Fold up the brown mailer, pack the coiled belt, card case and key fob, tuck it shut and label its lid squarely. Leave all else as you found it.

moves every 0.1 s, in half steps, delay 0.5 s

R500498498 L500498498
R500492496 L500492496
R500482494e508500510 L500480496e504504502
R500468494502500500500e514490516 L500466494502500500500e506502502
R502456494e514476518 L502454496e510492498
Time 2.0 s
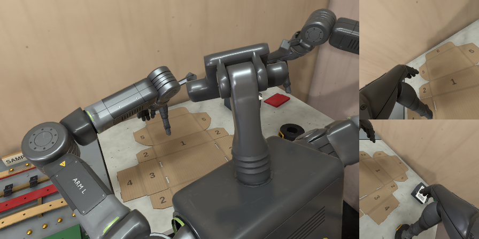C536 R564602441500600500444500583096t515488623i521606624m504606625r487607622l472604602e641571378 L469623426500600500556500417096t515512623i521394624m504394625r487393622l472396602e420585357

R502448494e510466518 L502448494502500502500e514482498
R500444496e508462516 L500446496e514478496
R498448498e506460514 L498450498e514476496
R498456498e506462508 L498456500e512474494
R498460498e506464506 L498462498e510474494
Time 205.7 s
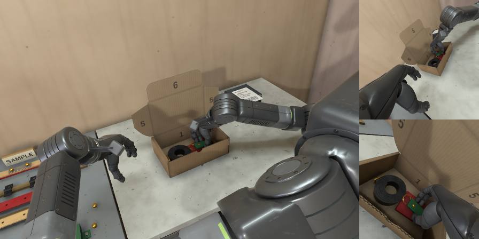C536 R504652433500600500444500583030t514523624i524569625m506567626r490543556l478542551e594625418 L450621378517598510481514403067t515494624i524412626m506412625r490460566l479461560e454584275

Rr500500502
hold
Rr500500502l500500502
Rr500500502
hold
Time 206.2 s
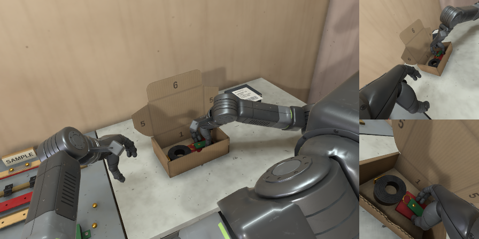C536 R504652433500600500444499583039t515519624i524574625m506574626r490540563l478540556e594625418 L450621378517598510481514403067t515494624i524412626m506412625r490460566l479461560e454584275

Rl501499501
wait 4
R504498500
hold
R504498500498500499500
hold
hold
R501492498t500498500i500502500m500502500 L492500536499488497500
R502486496t500493500i500507500m500508500 L481504572497476494500
R499484497500498500500t500487500i500513500m500513499 L477506592498472492500
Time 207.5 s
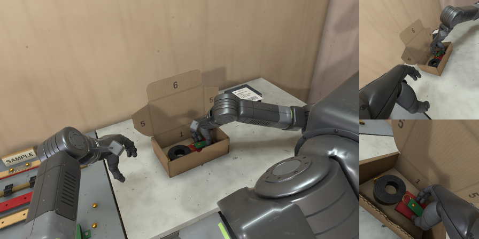C536 R504652433500600501445499583040t515519624i524574625m506574626r490540566l479539560e595625418 L450621378517598510481514403067t515494624i524412626m506412625r490460566l479461560e454584275

R498484499t500484500i500516500m500516499 L475506593497470494500
R493486496502498501500t500484500i500516500m500515500 L474504590497470494500
R489488492502498501500i500510500m500510500 L475504589497470494500
R485494490500496500500 L475506589497470494500
R482498490500496500500 L477504585498472495500
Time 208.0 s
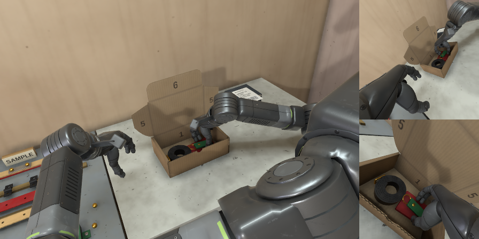C536 R504651432500600500444500583044t515517624i524576625m506576626r490540566l479539560e594625418 L448621384519598511489513401067t515494624i524412626m506412625r490460566l479461560e453586282

R481500492499496502500 L487502554499480497500
R482498490499496502500 L496498520
R483498489500496500500
R483498489500496500500
R483498493502496501500 L503498499
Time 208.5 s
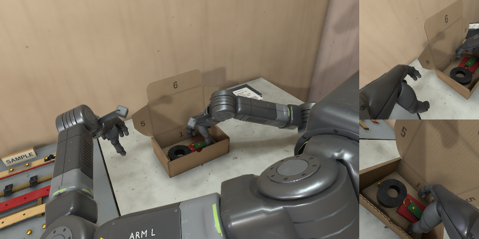C536 R501649431500600500443500582083t514497624i524596625m506596625r490540566l479539560e591624418 L441623408523597513516509402067t515494624i524412626m506412625r490460566l479461560e452590303

R485498494502496501500
R491500495
hold
R503498499
hold
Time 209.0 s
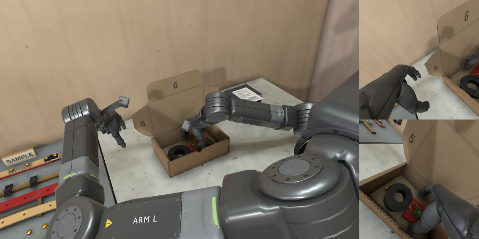C536 R496649428500600500440500580084t514497624i524596625m506596625r490540566l479539560e587623416 L439624415523596514524509403067t515494624i524412626m506412625r490460566l479461560e453590310

hold
R504520502497500501500
R503540504
R504544502
R502534501500500500500
R503528499
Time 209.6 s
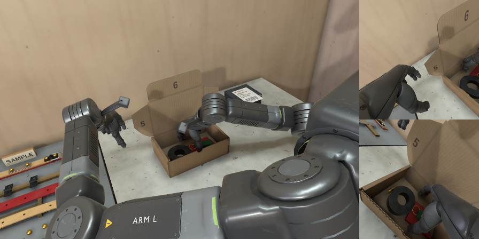C536 R494649428500600501438499579084t514497624i524596625m506596625r490540566l479539560e585623416 L439624415523596515524509403067t515494624i524412626m506412625r490460566l479461560e453590310

R504528497
R505530498t501501500m501502501
hold
Rm501503502
Rt502502501m502504502
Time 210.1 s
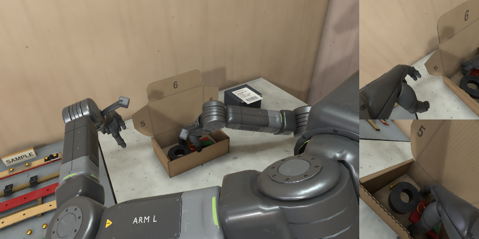C536 R494656428499600500438500579084t514497624i524596625m506595624r490540566l479539560e587625414 L439624415523596514524509403067t515494624i524412626m506412625r490460566l479461560e453590310

Rt502503501
Rt503503501m502505502 L516500516500496500500e499496506
Rt503503501m502506502 L546504536500486500500e503500515
Rt503504501 L566506542500482500500e506506519
R506530497m502506502 L562506529500484500500e504508509
Rm502507502 L546506500500490500500
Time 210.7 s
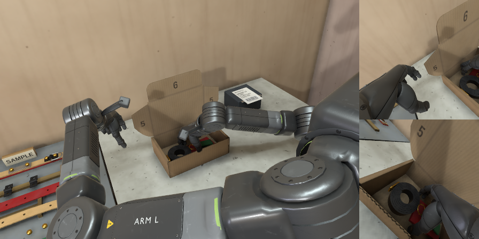C536 R493657428499600500439499579085t514495624i524596625m506594624r490540566l479539560e587625414 L440624415523596515524509403067t515494624i524412626m506412625r490460566l479461560e453590310

L531506472
Rt503504501m502508502 L522508455
L523514453
L526518457
Rm501508502 L530522462i500504500
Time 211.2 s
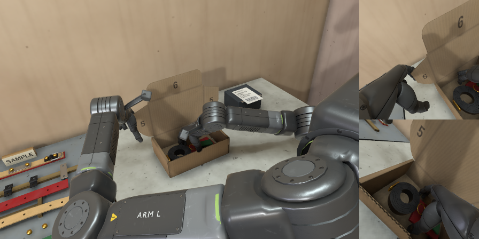C536 R493657428499600501438499579084t514496624i524596625m506595625r490540566l479539560e587625414 L452625421521596517535509407067t515494624i524412626m506412625r490460566l479461560e454591313

L538518473i500506500
Rt504503500m501509501 L542508489i500508500
L544496508500500500500i500510500
L540486526503502499500i501512501
Rt505504501m501510500 L534480539506502501500i501511501
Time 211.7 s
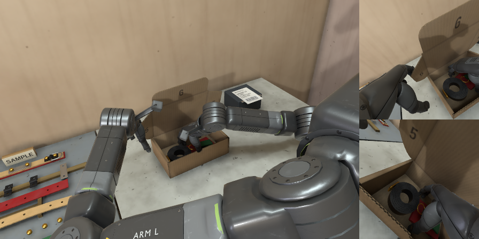C536 R493656428498600501438498579084t514497625i524596625m507595626r490540566l479539560e587625414 L458628410521596518536510407070t515494624i524407625m506412625r490460566l479461560e453593302

L527480547505502503500i502508501
Rm500510500 L521486550507502504500
Rt506503501 L518488551508502502500i502500500
L514494542506502501500i501497500
Li501495500
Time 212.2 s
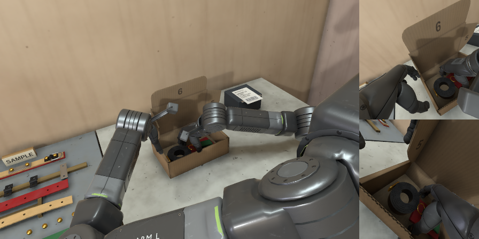C536 R493656428498600502438498579084t514497624i524596625m507595626r490540566l479539560e587625414 L468627410520596520536511407067t515494624i523413625m506412625r490460566l479461560e454595300

L501500512i501495500
Li501495500m501500500
Li500494500
Li500494500
Rt505501500m500509500
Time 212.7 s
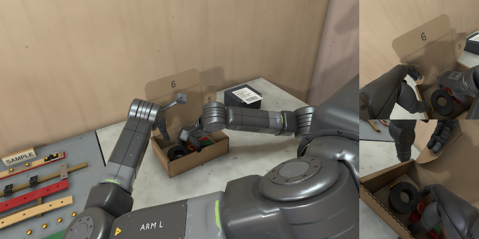C536 R493656428499600501438499578083t515498624i524596625m507597625r490540566l479539560e587625414 L472624420519595525535517408064t515494624i524418626m506412625r490460566l479461560e456597309

Li500495499
Rt505500500
hold
Rt505500501m499506501
Rm499504501 L496500498t500502500i501495500m500499500
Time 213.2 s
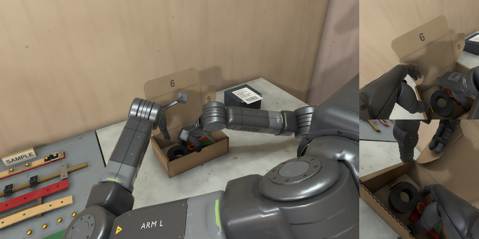C536 R493656428499600500438499578083t515499625i524596625m507597625r490540566l479539560e587625414 L473624420519595525535517408067t515494624i524414626m507412625r490460566l479461560e456597310

Rt505500501 L486502479494498499500t500508500i501489499m500493500e491486479
Rm500501501 L473504458490498497500t500509500i500487499m500492500
Rt502505501i500498501m500498501 L456504451488498496500i500488499
Rt500512501i500494501m500493501r500500498l500500498 L451502455491500495500
Rt501522501i499490501m500488501r500500497 L467504460494502499500i500498500
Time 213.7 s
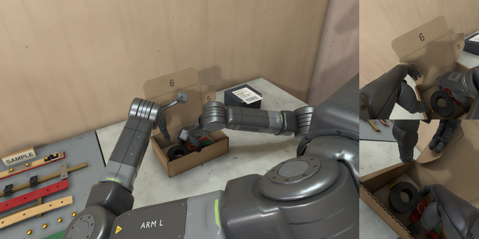C536 R493657428499600500438499578086t515498624i524596625m506601625r490540566l479539560e587625414 L472624420519595525535517408068t515494624i524412625m507412625r490460566l479461560e456597310

Rt501529500i499488501m500484501l501500497 L489506458496502500500i500505501
Rt501528500m500485501r500500497 L513508455495504502500i500507501
Rt502522500i500493500m500489500r500500497l501501497 L528508453495504502500
Rt501511500i500499500m500496500r500500497 L536508454496506503500
Rt501508499i500497499r500500497l500500498 L535508457496506503500
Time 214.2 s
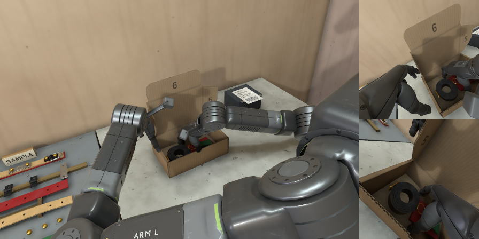C536 R493657428499600500438499578085t515497625i524594626m506602625r490540565l479539559e587625414 L464625409521596519536510407088t515503624i524396624m507404625r490460566l479461560e453593302

Rt501505499r500500497l500500498 L521506475
Rt501503499l500500498
Rt501504500r499501499l500501499
Ri500497500m500498501r499502500
Rt501504501r499501502l500500502
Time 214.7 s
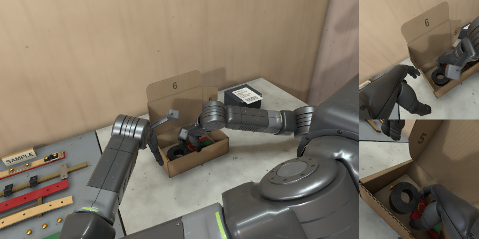C536 R493656428499600499438500578065t514508625i523586626m506591625r490540560l479540555e586625414 L469627396520597515533508406085t515503624i524403625m507404625r490460566l479461560e453591291

Rt501503501i500498500r500500503
Rm500499501r500500503l500499503
Rt501503500r500500503 L499502506
Rm500500501l501500502 L498502508
Rt501502500i500499500r500500502
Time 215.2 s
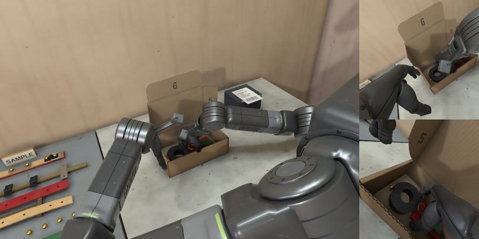C536 R493656428498600499438499578066t514507624i523586626m506590625r490541558l479540553e587625414 L470627394519597514532507405085t515503624i524403625m507404625r490460566l479461560e453591288

Rl501500501
Rr500500501l500500501
Rr500500501
R509522500 L501502503
R507486499l500500501e500492509 L508502507499500502500
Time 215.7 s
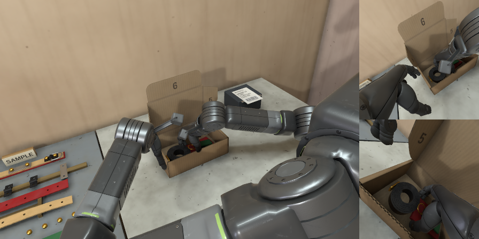C536 R493656428499600500438499578066t514507624i523585625m506589625r490541563l479540557e586625414 L470627395519597514532507405085t515503624i524403625m507404625r490460566l479461560e453591288

R504444500503500499500i500499500e492482519 L517502511500502504500
R502404501510500507500t500501500 L523500512500502504500
R507396499512500511500 L524500511500502504500
R526410503511500513500 L523500508499502506500
R546432511508498514500 L525502509499502506500
R572460523501498512500 L525502513502502505500
R591478533493498508500t500490500i500512500m500506499e589506528 L524502518502502505500
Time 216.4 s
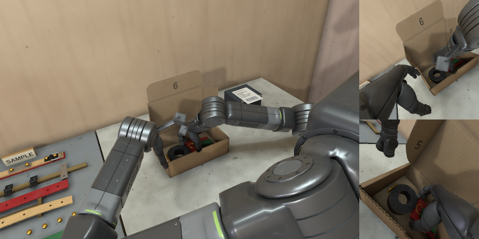C536 R493650428499600501438499578065t515508624i524584625m506590626r490541564l478540559e586623416 L472628396518597513531507405085t515503624i524403625m507404625r490460566l479461560e453592289

R598488537491500509500t500496500i500505500m500499500r500500502l501500501e602504526 L532504524500504509500
R600488538491500509500t500492500i500508500m500504500 L538504534499504511500e505510550
R601490536491498509500t500495500i500504500m500504500 L542504543501502512500
R599488536491498509500 L541504550501502512500
R595488538490498506500 L535506553501502512500
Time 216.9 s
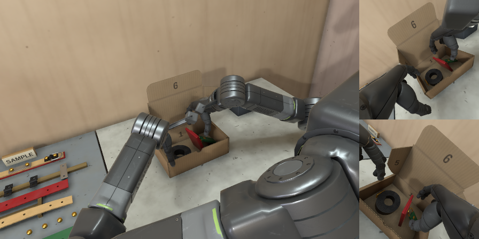C536 R504632431488599507438487578064t515508624i524585626m506590626r490541564l478540559e593622421 L477629399514598513529509405085t515503624i524403625m507404625r490460566l479461560e454594294

R584486543490498506500r500499500 L527508555501502512500
R556484556492498507500 L516508559501500510500
R524482570492500507500 L507514558501500507500
R493480585493500505500 L501526553497498505500
R477480585494500503500 L498544542492498502500
